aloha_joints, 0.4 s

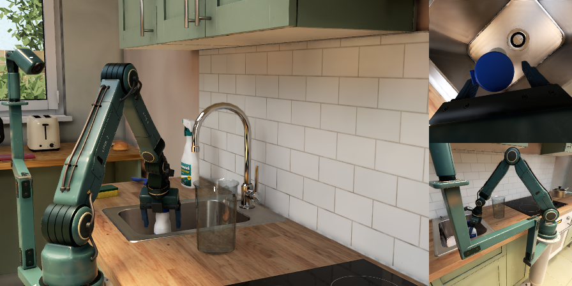R joints -36 32 114 -7 10 -13, 392 321 911, 25 32 -91, 78 -63 -1, 88. Camera -323 -1019 1379, 55 82 -14, 83 -56 0
[-0.623, 0.565, 1.987, -0.117, 0.179, -0.226, 0.80]

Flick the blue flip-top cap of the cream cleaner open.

[-0.625, 0.565, 1.991, -0.116, 0.177, -0.225, 1.00]
